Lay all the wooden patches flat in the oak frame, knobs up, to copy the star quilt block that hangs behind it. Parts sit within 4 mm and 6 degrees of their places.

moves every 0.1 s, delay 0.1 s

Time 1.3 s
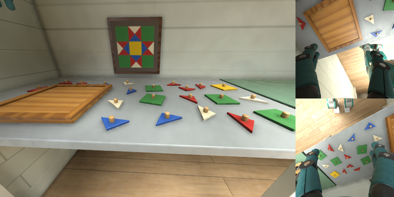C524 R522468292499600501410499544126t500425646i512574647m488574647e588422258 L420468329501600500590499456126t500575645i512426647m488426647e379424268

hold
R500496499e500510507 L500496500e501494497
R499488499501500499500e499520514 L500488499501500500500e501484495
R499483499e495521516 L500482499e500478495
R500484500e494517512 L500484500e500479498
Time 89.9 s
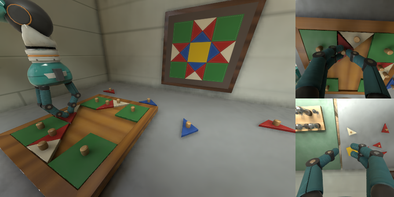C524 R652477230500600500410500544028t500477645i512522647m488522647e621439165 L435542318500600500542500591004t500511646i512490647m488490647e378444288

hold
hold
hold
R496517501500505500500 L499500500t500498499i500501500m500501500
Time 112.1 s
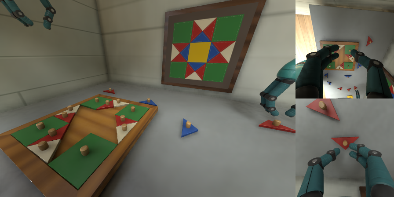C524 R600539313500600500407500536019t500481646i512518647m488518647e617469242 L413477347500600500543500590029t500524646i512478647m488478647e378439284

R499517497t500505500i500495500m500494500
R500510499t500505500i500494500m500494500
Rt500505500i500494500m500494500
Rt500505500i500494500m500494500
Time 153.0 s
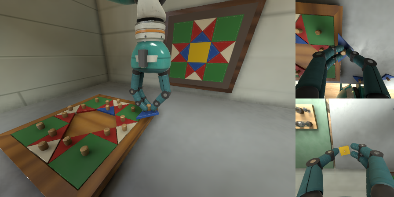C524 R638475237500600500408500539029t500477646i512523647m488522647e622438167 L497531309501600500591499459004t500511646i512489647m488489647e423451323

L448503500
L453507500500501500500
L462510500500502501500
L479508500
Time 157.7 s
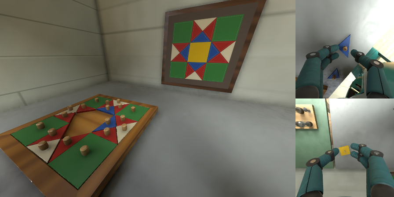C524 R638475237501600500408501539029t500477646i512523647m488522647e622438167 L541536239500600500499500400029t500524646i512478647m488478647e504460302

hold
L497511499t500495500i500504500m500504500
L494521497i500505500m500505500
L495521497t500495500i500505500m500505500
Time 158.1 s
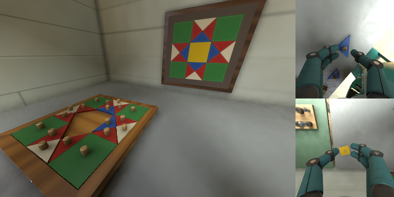C524 R638475237501600500408500539029t500477646i512523647m488522647e622438167 L541540239500600500499500400025t500522646i512479647m488479647e504463302

L498516499t500495500i500505500m500505500
L500509500t500495500i500505500m500505500
Lt500495500i500505500m500505500
Lt500495500i500505500m500505500
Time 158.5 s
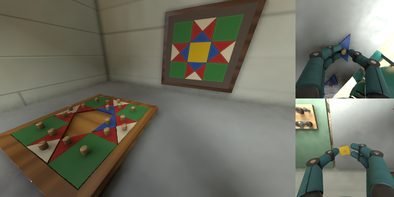C524 R638475237501600500408500539029t500477646i512523647m488522647e622438167 L540545238500600500499500400013t500515646i512485647m488485647e504466302

Lt500495500i500505500m500505500
Lt500495500i500505500m500505500
Lt500499500i500506500m500501500
Lt500497499i500502499m500503499
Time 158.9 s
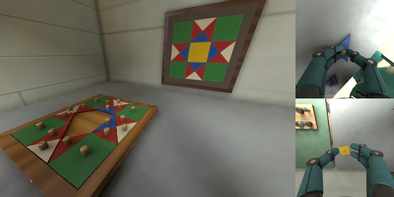C524 R638475237501600500408500539029t500477646i512523647m488522647e622438167 L540545238500600500499500400005t500511646i512490647m488489647e504466302

L500499500t500496497m500503498
L500490500
L500481501500497500500t500496498i500502499
L498475508500486500500
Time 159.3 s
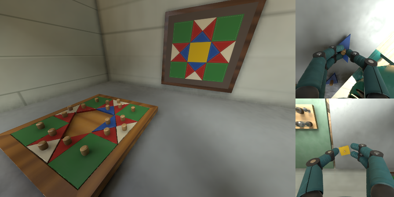C524 R638475237500600500408500539029t500477646i512523647m488522647e622438167 L540541239500600500500500400004t500511645i512490647m488489647e504463302

L495473518500474500500
L493478530500469500500
L491484539500467500500e469486525
L489492545500467500500
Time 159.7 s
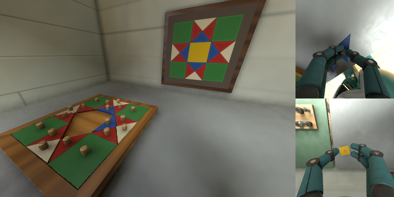C524 R638475237500600500408500539029t500477646i512523647m488522647e622438167 L537531251501600500543500410004t500511645i512490647m488489647e494457311

L489498549500467501500
L488501551500468501500
L488500551500468500500
L488500550500468500500
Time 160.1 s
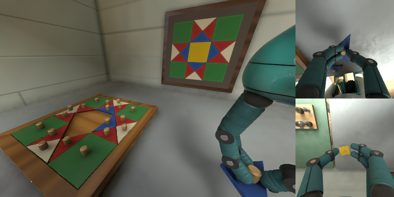C524 R638475237500600500408500539029t500477646i512523647m488522647e622438167 L532531272500600500580499440004t500511645i512490647m488489647e476456321

L488500551500467500500
L488500551500467500500e464496510
L488500551500467500500
L489500551501468500500
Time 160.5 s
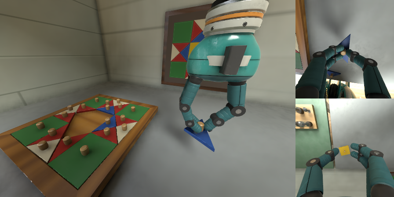C524 R638475237500600500408500539029t500477646i512523647m488522647e622438167 L527531295501600500599499487004t500511645i512490647m488489647e460455326

L489500550501468500500
L489502549500467500500
L490504544500468500500
L491507538500468500500
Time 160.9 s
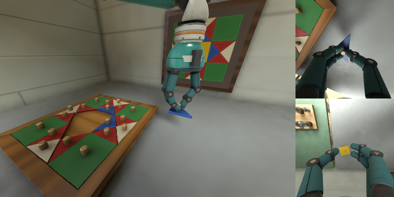C524 R638475237501600500408500539029t500477646i512523647m488522647e622438167 L522532316501600500594500535004t500511645i512490647m488489647e449456327

L493509530500470500500e493501500
L496507517501481500500e497500500
hold
hold
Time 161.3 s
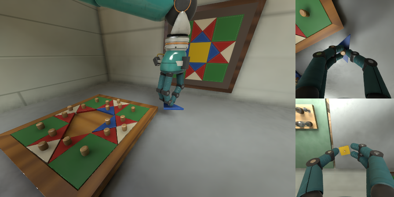C524 R638475237500600500408500539029t500477646i512523647m488522647e622438167 L520535324500600500580500561004t500511645i512490647m488489647e447457327

hold
hold
Lt500498499i500503498
B499501503
B496501514
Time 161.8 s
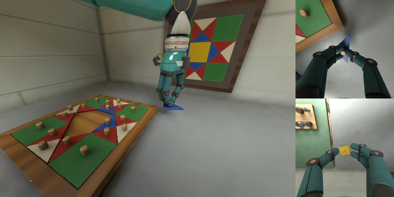C524 R638475237500600500408500539029t500477646i512523647m488522647e622438167 L520534324500600501580499560004t500511645i512490646m488489647e447457327

B492501529
B487501543
B483501554
B480501563
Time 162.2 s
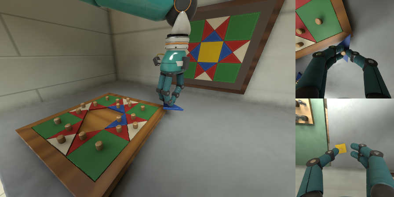C524 R638475237500600500408500539029t500477646i512523647m488522647e622438169 L520535324500600500580499560004t500511645i512490646m488490646e444457325

B478501569
B477501572
B478501571
B480501567
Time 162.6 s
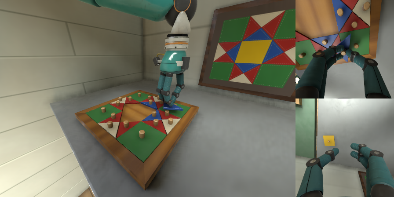C524 R638475237500600500408501539029t500477646i512523647m488522647e622438170 L520534324501600501580499560004t500511645i512490646m488490646e443457325

B482501559
B485501548
B489501536
B494501522
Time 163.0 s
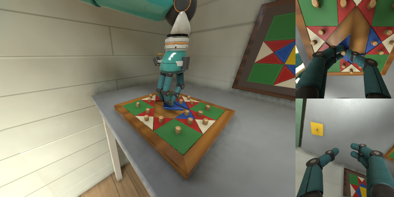C524 R638475236501600500408501539029t500477646i512523647m488522647e622438168 L521534324501600501580499560004t500511645i512490646m488490646e446457326

L501500501499500501500
hold
hold
hold
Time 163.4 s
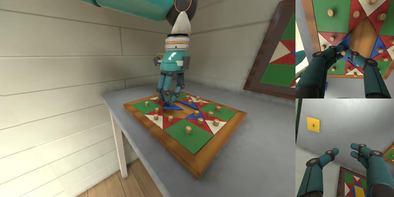C524 R638475237501600500408501539029t500477646i512523647m488522647e622438167 L521534324500600500580500560004t500511645i512490646m488490646e447457327

hold
hold
hold
L500508499
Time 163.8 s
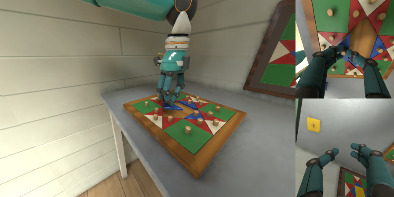C524 R638475237501600500408500539029t500477646i512523647m488522647e622438167 L521534324500600500580500560004t500511645i512490646m488490646e447457327

L500516499500499500500
L500518499
L500513499
L499509497
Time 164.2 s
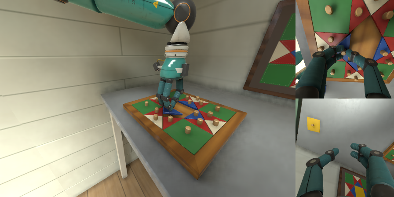C524 R638475237501600500408500539029t500477646i512523647m488522647e622438167 L521540323500600500579500561004t500511645i512490646m488490646e448461327

L498505495
Lt500497499i500501500
hold
hold
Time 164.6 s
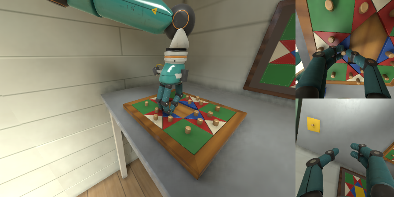C524 R638475237501600500408500539029t500477646i512523647m488522647e622438167 L520542322500600500579500561004t500511645i512490646m488490646e448461327

hold
hold
L500500499
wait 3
Lt500498500m500501500
L501499500t500501500i500501500m500501500
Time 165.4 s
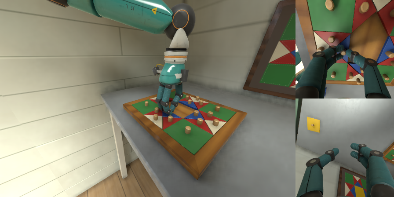C524 R638475237501600500408500539029t500477646i512523647m488522647e622438167 L520542322500600500579500561005t500511645i512490646m488490646e448461327

Lt500502500i500498500m500498500
Lt500503500i500497500m500497500
L500499500t500504500i500495500m500496500
L500497500t500507500i500492500m500492500
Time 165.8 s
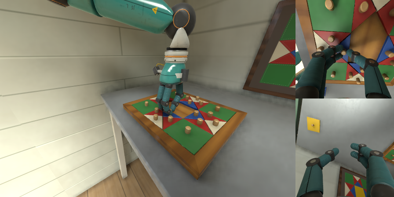C524 R638475237500600500408500539029t500477646i512523647m488522647e622438167 L520542322500600500579500561011t500515646i512487646m488487647e448461327

L500488500t500509500i500491500m500491500
L500479497i500493500
L504480485500502500500
L509487471500503500500i500498500
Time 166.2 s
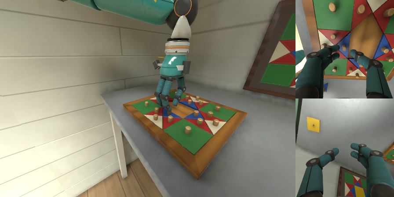C524 R638475237501600500408501539029t500477646i512523647m488522647e622438167 L521535319500600500580500560027t500523646i512479646m488478647e448458327

L513494459500503500500m500499500
L515498452500503500500
L516499448500504500500e532497495
L516500446500504500500e536497493
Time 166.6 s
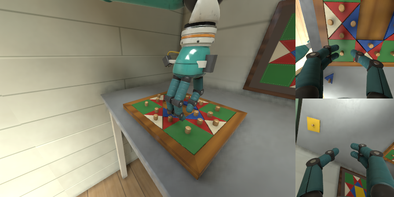C524 R638475237501600500408501539029t500477646i512523647m488522647e622438167 L527533299500600500583500556029t500523646i512478646m488478647e459456326

L516500446500503500500
L516501446499503500500
L516500447499504500500
L516500447500504500500
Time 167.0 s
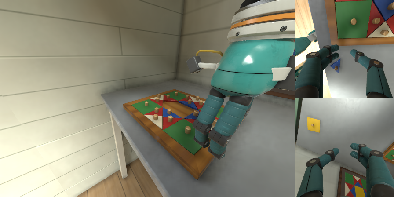C524 R638475237501600500408501539029t500477646i512523647m488522647e622438167 L534533276500600500586500551029t500523646i512478646m488478647e476457321

L516501448500503500500
L515503451500503500500
L512506460499504500500
L509509468499504500500e525504482
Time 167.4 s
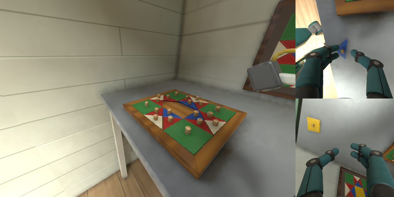C524 R638475237501600500408501539029t500477646i512523647m488522647e622438167 L540535255500600500589500546029t500523646i512478646m488478647e493459311

L505506482
L502502494
hold
hold
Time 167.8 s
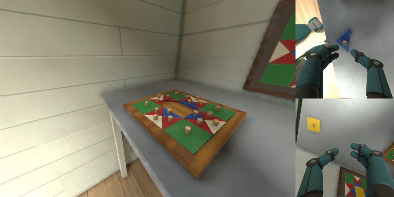C524 R638475237501600500408501539029t500477646i512523647m488522647e622438167 L541536250500600500589500545029t500523646i512478646m488478647e497459308

L498510507t500495500i500504500m500504500
L497519512i500505500m500505500
L497521510t500495500m500505500
L499517504t500495500i500505500m500505500
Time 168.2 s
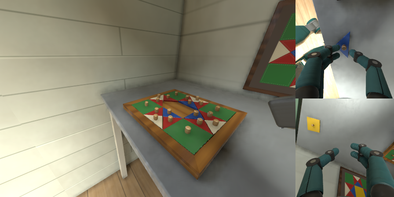C524 R638475237501600500408500539029t500477646i512523647m488522647e622438167 L540542253500600500589501545020t500519646i512482646m488482647e495463310

L500510500t500495500i500505500m500505500
Lt500495500i500505500m500505500
Lt500495500i500505500m500505500
Lt500495500i500505500m500505500
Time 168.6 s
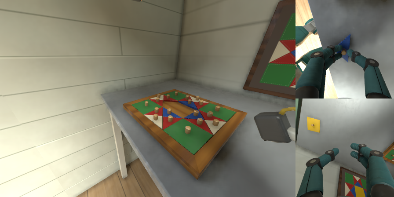C524 R638475237501600500408500539029t500477646i512523647m488522647e622438167 L540545253500600500589500545008t500513646i512487647m488487647e495465310

Lt500495500i500505500m500506500
Lt500500499i500502500m500501500
Lt500496498i500502499m500503498
L500499500
